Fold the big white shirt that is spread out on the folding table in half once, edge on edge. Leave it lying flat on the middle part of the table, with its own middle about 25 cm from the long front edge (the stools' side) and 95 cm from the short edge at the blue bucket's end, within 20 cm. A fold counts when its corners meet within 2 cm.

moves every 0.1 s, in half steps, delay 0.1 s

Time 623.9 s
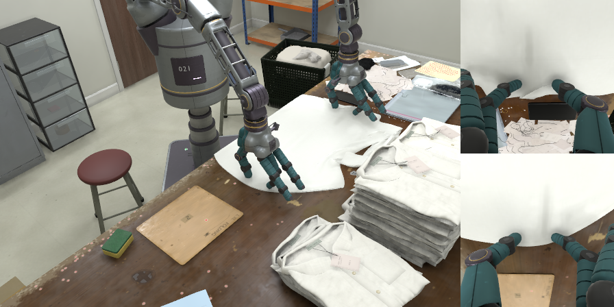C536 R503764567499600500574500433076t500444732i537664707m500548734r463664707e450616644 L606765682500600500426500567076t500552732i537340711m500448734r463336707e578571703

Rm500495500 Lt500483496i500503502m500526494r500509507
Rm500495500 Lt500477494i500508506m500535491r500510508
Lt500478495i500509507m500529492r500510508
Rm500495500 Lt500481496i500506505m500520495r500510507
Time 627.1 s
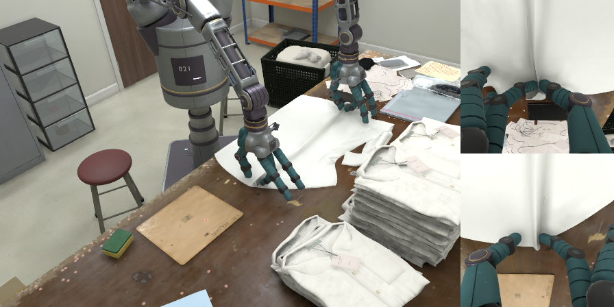C536 R503764567499600500574500433043t500444732i537664707m500515734r463664707e450615644 L606765682500600500426500567000t500518730i537375732m500490729r463376732e578571703

Rm500496500
Rm500496500
Rm500496500
Rm500496500
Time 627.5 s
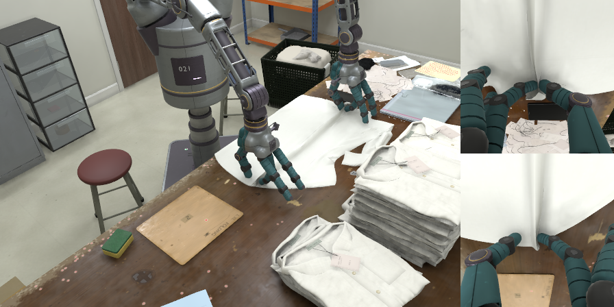C536 R503764567499600500574500433039t500444732i537664707m500511734r463664707e450615644 L606765682500600500426500567000t500518730i537375732m500490729r463376732e578571703

Rm500496500
Rm500496500
Rt500507499i500498502m500491496r500498502
Rt500517497i500494505m500480490r500494505
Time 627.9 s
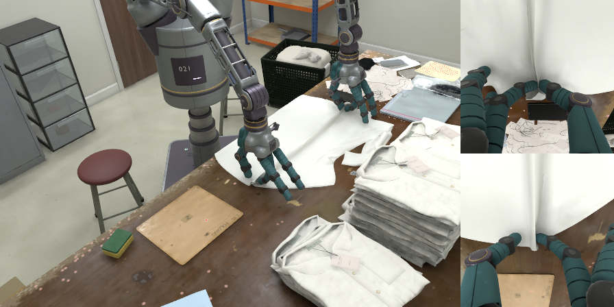C536 R503764567499600500574500433034t500444732i537664707m500507734r463664707e450615644 L606765682500600500426500567000t500518730i537375732m500490729r463376732e578571703

R497502503t500525495i500490509m500471484r500490509
Rt500522495i500490508r500490508
Rt500517496i500490508m500485492r500490508
Ri500490508m500488494r500490508
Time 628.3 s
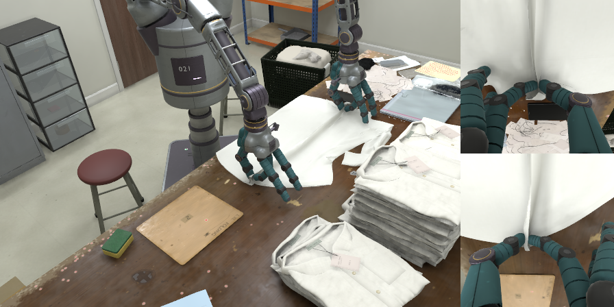C536 R503765567499600500574501433001t500458729i537654715m500488724r463654715e450616644 L606765682500600500426500567000t500518730i537375732m500490729r463376732e578571703

Rt500516496i500489507r500489507
Ri500490507m500487494r500490507
Ri500493505r500493505
Rt500516496i500491505r500491505
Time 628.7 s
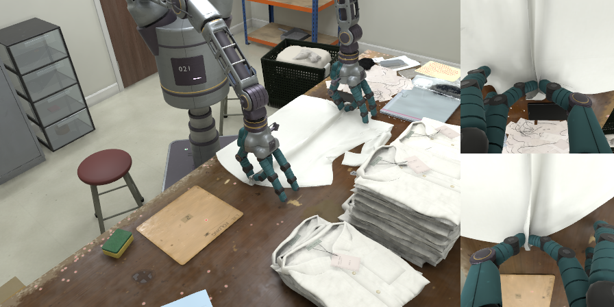C536 R503765567499600500574501433000t500459730i537642724m500488726r463642724e450615644 L606765682500600500426500567000t500518730i537375732m500490729r463376732e578571703

Ri500497502r500497502
Ri500501499r500501499
Ri500499500m500487492r500499500
Ri500499501r500499501
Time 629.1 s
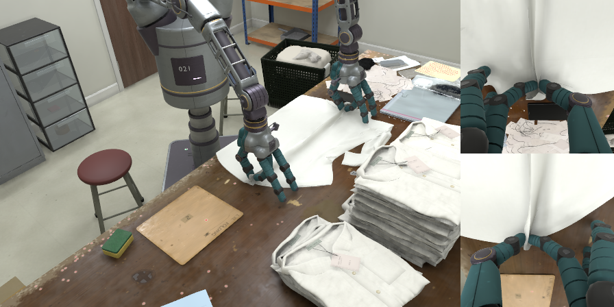C536 R503765567499600500574501433000t500459730i537639726m500488726r463639726e450615644 L606765682500600500426500567000t500518730i537375732m500490729r463376732e578571703

Ri500496502r500496502
Rt500516496
Ri500502499r500502499
Ri500499500r500499500
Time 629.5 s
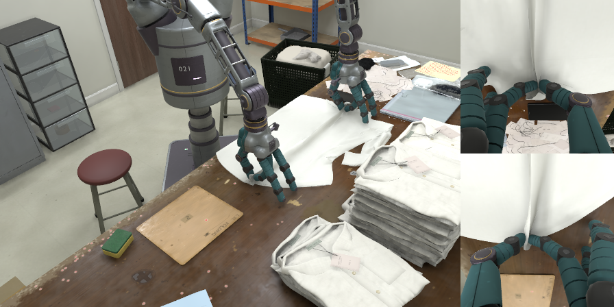C536 R503765567499600500574501433000t500460730i537635728m500488726r463635728e450615644 L606765682500600500426500567000t500518730i537375732m500489729r463376732e578571703

R498498500i500499500r500499500 L498496502
R497488503i500501499r500501499 L497486503
R495476505500502498500i500498501r500498501 L495474503500502500500
R490456510500504498500i500496502r500496502 L491454506500504500500
R485440516500504500500t500516495i500496502r500496502 L484440512500506500500
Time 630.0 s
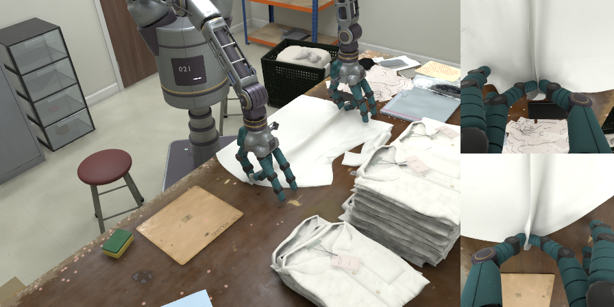C536 R503763567500600500574500433000t500460730i537636727m500488726r463636727e450613644 L606763682500600500426500567000t500518730i537376732m500489729r463376732e578569703

R478422521i500497501r500497501 L476426522502504502500t500483493
R467416528503502503500i500497501r500497501 L468418530505500505500
R460408534i500497501r500497501 L463410535508498508500m500521491
R455406539505500505500i500496501r500496501 L457404538508500508500
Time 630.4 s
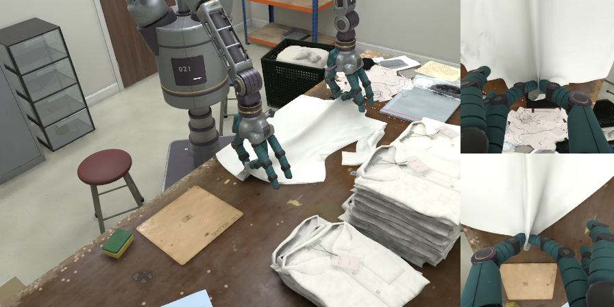C536 R499750571500600499572499431000t500460730i537630730m500488726r463630730e449594646 L601750686499600501428499569000t500517730i537376732m500489729r463376732e572556707

R452404542i500496501r500496501 L454404541508500508500e462432541
R450406544508500506500i500496501r500496501 L450406544508500510500t500482492
R446408543508500506500 L449410546509498512500
R446412543508500506500e481432527 L445414545511498512500
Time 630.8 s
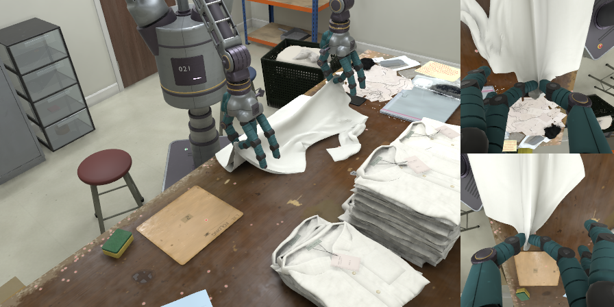C536 R490731579499600500573501431000t500460730i537625732m500488726r463625732e444572651 L592731694495600505428493569000t500517730i537376732m500489730r463376732e562540716

R443414546508500506500 L443414546511498512500m500522490
R441414548508500506500 L441414548511500512500
R441414548508498506500 L442414550511500514500
R441416548508500506500 L440416551511500514500
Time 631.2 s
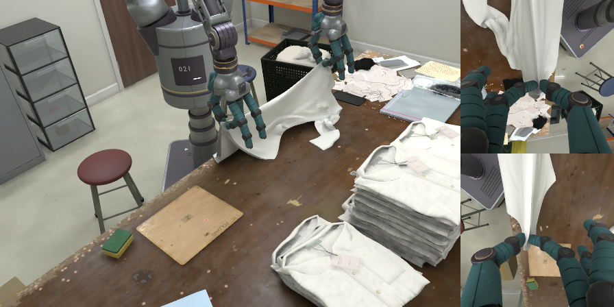C536 R480714589497600502573504431000t500460730i537624732m500488726r463624732e437553659 L581713703489599511428485568000t500517730i537376732m500489730r463376732e551526725

R439420549508500506500 L440420551511498514500
R436424551508500506500 L436424553511498514500
R430430555508500508500 L433430556513500513500
R427436557508500508500 L429436559513500513500
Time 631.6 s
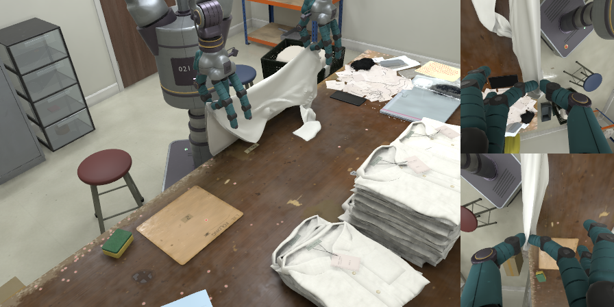C536 R467698599495600505573507432000t500460730i537624732m500488726r463624732e427537667 L569697714482597516429476566000t500517730i537376732m500489730r463376732e538516734

R427446557508500508500 L427446559513500513500
R429456557e475464534 L429456559511498514500
R438468551508500506500e481472527 L438466553511498512500
R446474543506500507500e484480520 L447474545510500510500
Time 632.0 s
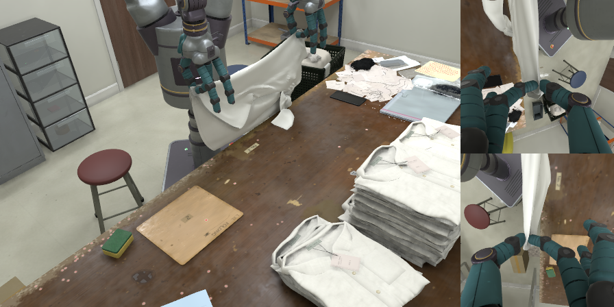C536 R453688610492599507573510432000t500460730i537624732m500488726r463624732e418525676 L554687725476594523431467564000t500517730i537376732m500489730r463376732e526510742

R458480532506500507500 L458480534508500510500
R468486522 L471484525
R482492512505500505500 L483490516505500505500
R493494504
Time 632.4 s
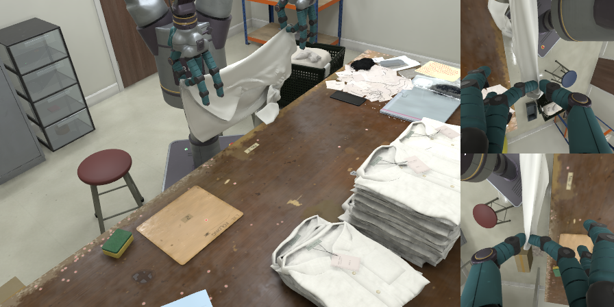C536 R444684617490599509573513432000t500460730i537624732m500488726r463624732e413520681 L545683733471592526432461563000t500518730i537376732m500489730r463376732e521508745

hold
L500496500500500502500
hold
hold
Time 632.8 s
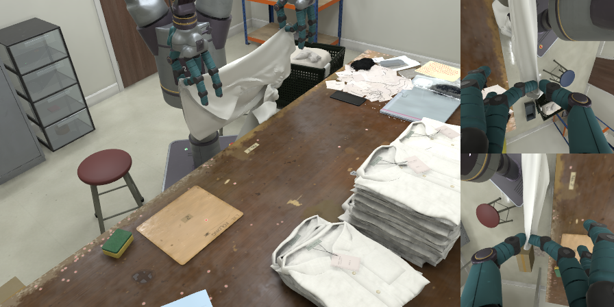C536 R444684618489599511572516433000t500460730i537624732m500488726r463624732e413521680 L545682733470591528433459562000t500518730i537376732m500489730r463376732e522508744

hold
hold
L497496505
hold
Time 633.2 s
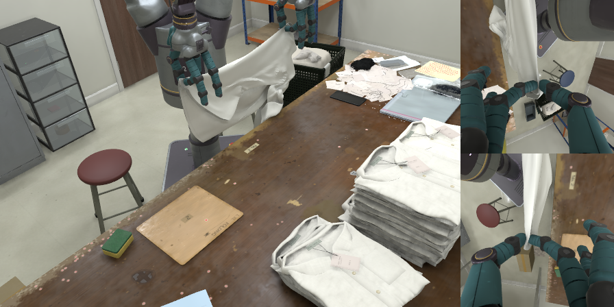C536 R443684618488599511572516433000t500460730i537624732m500488726r463624732e413521680 L544682733470591528433459562000t500518730i537376732m500489730r463376732e522508744

hold
R497496503
hold
hold
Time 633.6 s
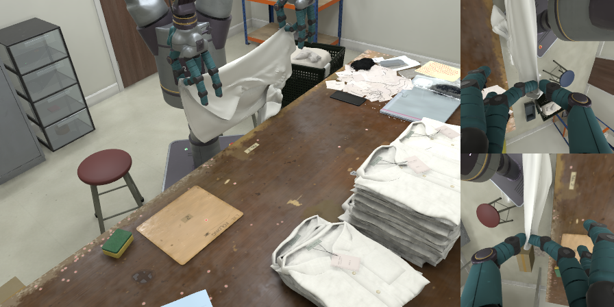C536 R444684618488599511572516433000t500460730i537624732m500488726r463624732e413521680 L544682734470591528433459562000t500518730i537376732m500489730r463376732e522508745

hold
hold
hold
hold
